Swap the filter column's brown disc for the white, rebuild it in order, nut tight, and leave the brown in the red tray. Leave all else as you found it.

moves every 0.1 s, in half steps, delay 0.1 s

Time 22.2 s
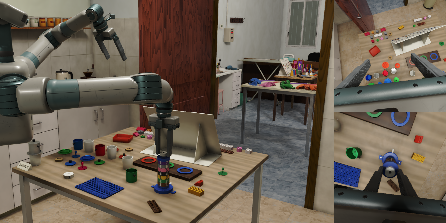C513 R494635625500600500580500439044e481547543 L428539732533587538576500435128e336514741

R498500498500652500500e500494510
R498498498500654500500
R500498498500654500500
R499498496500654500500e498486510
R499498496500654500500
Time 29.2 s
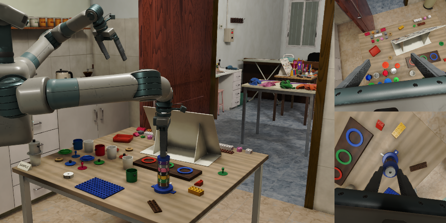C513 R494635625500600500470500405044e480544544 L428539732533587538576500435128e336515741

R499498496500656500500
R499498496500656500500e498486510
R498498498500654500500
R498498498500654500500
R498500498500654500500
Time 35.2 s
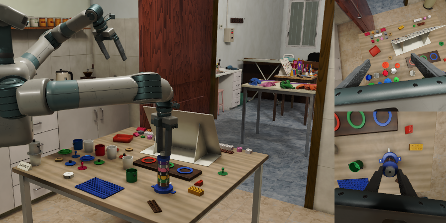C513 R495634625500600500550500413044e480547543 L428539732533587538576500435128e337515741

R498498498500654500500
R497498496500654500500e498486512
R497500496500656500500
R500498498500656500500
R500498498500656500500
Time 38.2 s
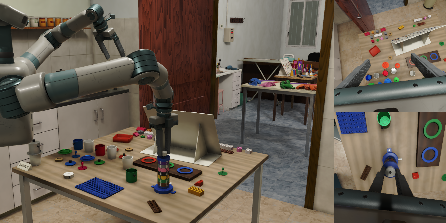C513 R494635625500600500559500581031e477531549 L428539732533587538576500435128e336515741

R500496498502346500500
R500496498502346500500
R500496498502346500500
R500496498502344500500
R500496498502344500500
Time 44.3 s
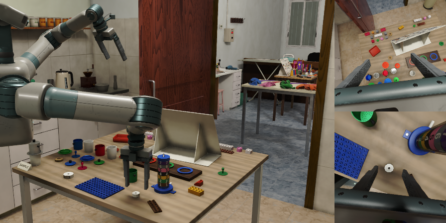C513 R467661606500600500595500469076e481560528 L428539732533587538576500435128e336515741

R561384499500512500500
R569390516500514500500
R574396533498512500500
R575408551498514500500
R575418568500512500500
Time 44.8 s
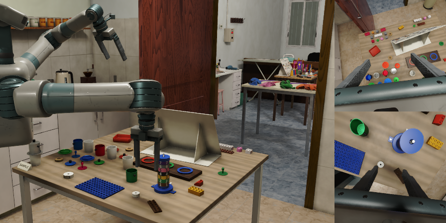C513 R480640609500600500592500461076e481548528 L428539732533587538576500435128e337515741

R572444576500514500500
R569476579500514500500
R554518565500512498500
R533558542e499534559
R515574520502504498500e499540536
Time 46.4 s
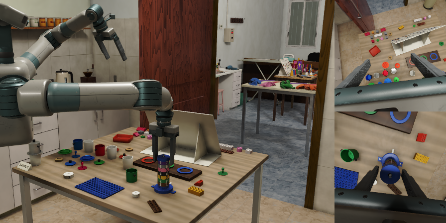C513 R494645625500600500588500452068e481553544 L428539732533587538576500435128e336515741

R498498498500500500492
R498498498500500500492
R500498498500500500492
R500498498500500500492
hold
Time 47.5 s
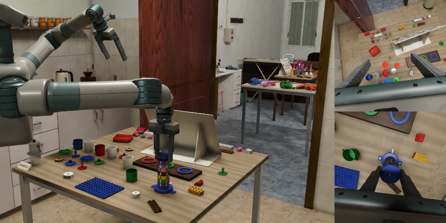C513 R494640625500600500588500452057e481550543 L428539732533587538576500435128e336515741

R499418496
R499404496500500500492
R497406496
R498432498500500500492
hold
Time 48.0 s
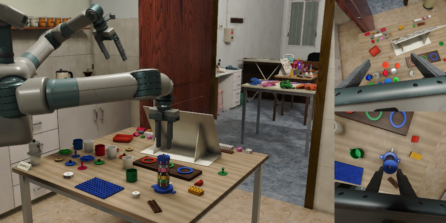C513 R494624625500600500588500452033e480541541 L428539732533587538576500435128e336515741

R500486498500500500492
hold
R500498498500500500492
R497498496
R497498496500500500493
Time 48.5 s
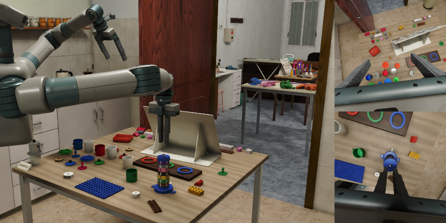C513 R495621625500600500588500452017e480540542 L428539732533587538576500435128e336515741

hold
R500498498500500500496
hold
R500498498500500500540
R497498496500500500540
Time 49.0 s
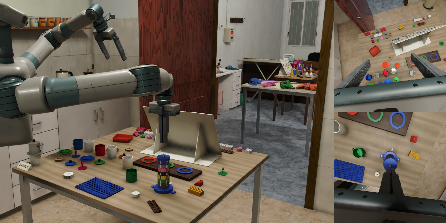C513 R495621625500600500588500452003e480540542 L428539732533587538576500435128e336515741

R497498496500500500540
R497498496502500500540
R500498498502500500532
hold
R500506498
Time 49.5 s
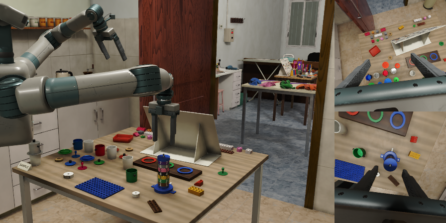C513 R494621625500600500588500452076e480541541 L428539732533587538576500435128e336515741

R497524496
R497548496
R497576496
R498592498
R498596498
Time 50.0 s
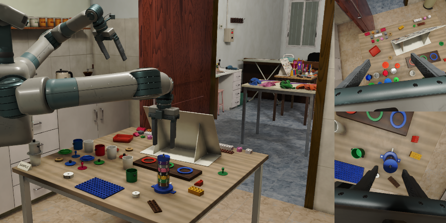C513 R494629625500600500588500452076e480546542 L428539732533587538576500435128e336515741

R498588498
R497570496
R497548496
hold
hold
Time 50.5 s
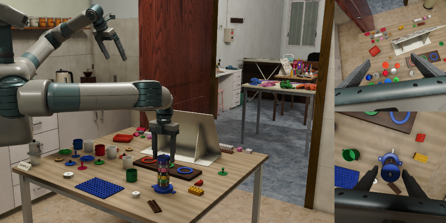C513 R494644625500600500588500452076e481554543 L428539732533587538576500435128e336515741

R500504498
R500500498
hold
hold
R500498498500500500492
hold
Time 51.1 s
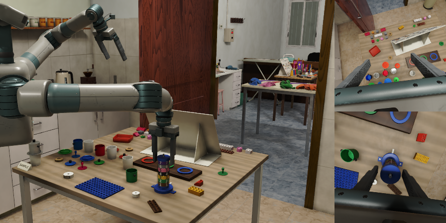C513 R494645625500600500588500452076e481555543 L428539732533587538576500435128e336515741

hold
R497498496500500500492
hold
R497498496500500498492
R500498498
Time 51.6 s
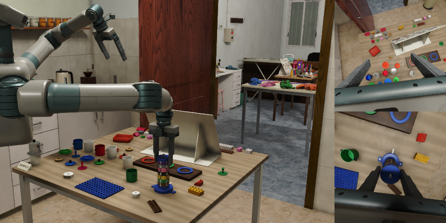C513 R494645625500600500588500452056e481555543 L428539732533587538576500435128e336515741

R500498498500500500492
hold
hold
R499494496
R499482496
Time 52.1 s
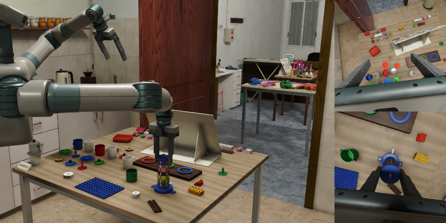C513 R494645625500600500588500452056e481555543 L428539732533587538576500435128e336515741

R499468496
R500456498e498470500
R500448498e498466502
R498434498e498460498
R497420496
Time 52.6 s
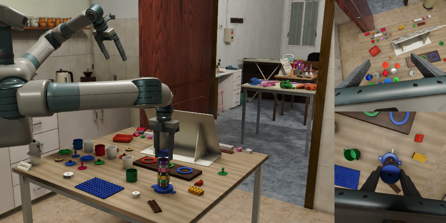C513 R495637625500600500588500452056e481549543 L428539732533587538576500435128e337515741

R497406496
R497396496
R500388498
R497386496
R500384498
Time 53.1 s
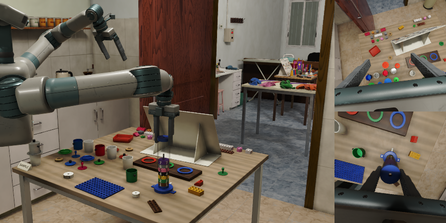C513 R494618625500600500588500452056e480539541 L428539732533587538576500435128e336515741

R502392490500502500500
R511414464500506500500
R521448436500510500500e496474448
R531494410500512500500e499494425
R535534400500514500500
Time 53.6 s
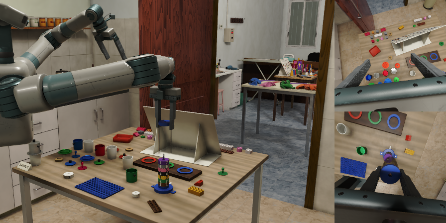C513 R497603618500600500586500449056e479531534 L428539732533587538576500435128e336515741

R537568399500514500500
R535586408500512500500
R530600419500512500500
R526610429500512500500
R519618440500514500500
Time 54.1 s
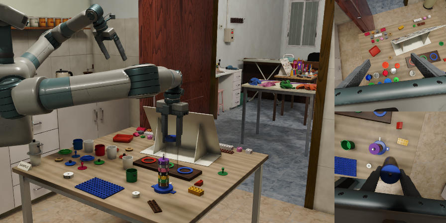C513 R504620600500600500581500442056e479540519 L428539732533587538576500435128e336515741

R515622453500512500500e502562473
R509622466500512498500
R507612477500510498500
R502590486
R501564492
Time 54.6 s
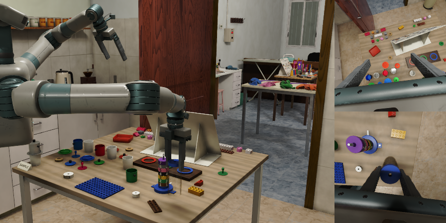C513 R507642594500600500576500436056e480552516 L428539732533587538576500435128e336515741

R499542496
R498528498
R498516498
hold
hold
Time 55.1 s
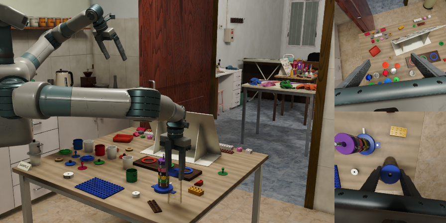C513 R507649594500600500576500435056e480555517 L428539732533587538576500435128e337515741

R498500498500500500522
hold
hold
hold
hold
R500488498
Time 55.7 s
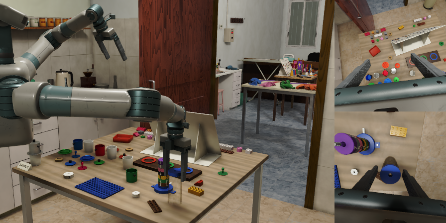C513 R507649594500600500576500435078e480556517 L428539732533587538576500435128e337515741

R500474498
R500452498
R498432498
R490416516
R482408539e503452530
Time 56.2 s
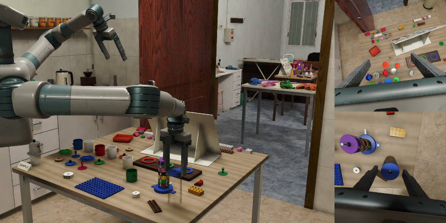C513 R507640594500600500576500435078e480551516 L428539732533587538576500435128e337515741

R470418569e505454558
R460438595
R454460612500500500500
R449472621
R454496612
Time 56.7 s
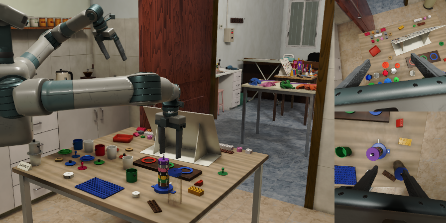C513 R500628612500600500576500435078e481544530 L428539732533587538576500435128e336515741

R460528595
R471568563
R483600535e501560546
R494620513e501568532 Le504500499
R496630503
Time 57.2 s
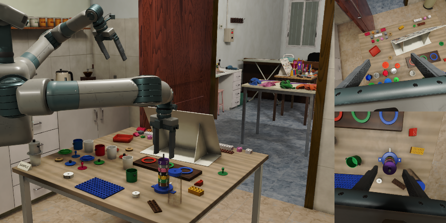C513 R495641625500600500576500435078e481552543 L428539732533587538576500435128e336514741

R498626498
R500616498
R498592498
R497570496
R498542498
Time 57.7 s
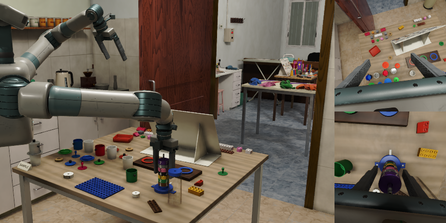C513 R494662625500600500576500435078e480564546 L428539732533587538576500435128e336515741

hold
hold
hold
hold
R499498496500500500460
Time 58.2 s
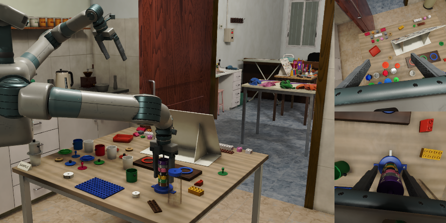C513 R494665625500600500576500435078e480566547 L428539732533587538576500435128e336515741

R499498496500500500460
R499498496500500500460
R499498496500500500490
R498498498500500500490 L499498496500500500460
R498488498500500500490 L504508483498508502460
R498474498 L509524464497518505460
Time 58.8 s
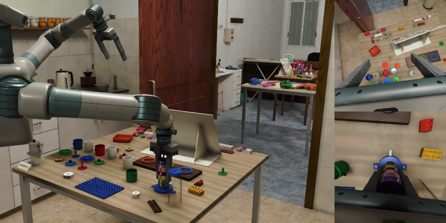C513 R494665625500600500576500435047e480566547 L428539732533587538576500435108e336515741

R500460498 L516542443495532507479
R500452498 L519556426493540507500
R499442496 L522562416493546509500
R497432496 L523566412493550509500
R500420498 L523568410494550511500
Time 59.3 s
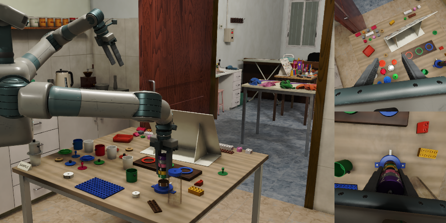C513 R494658625500600500576500435047e480561545 L432549721536589527559500419071e339519742

R498414498 L523570410494552511500e533520501
R498408498e501446494 L523568410494550511500e525512502
R497406496e499446494 L523568410494550513500e544516497
R499406496e499448492 L521568410496550513500
R499408496e497448494 L521568410496550513500
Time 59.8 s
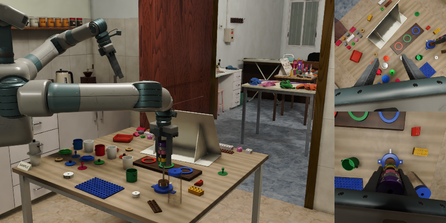C513 R494641625500600500576500435047e481551543 L437562704535593511529501404071e346522742

R505410481 L521568412498550512500
R512414458 L519570412498552512500
R523432424 L519568412500552512500
R531456394 L519568412500550512500
R538478375 L519568412502550514500
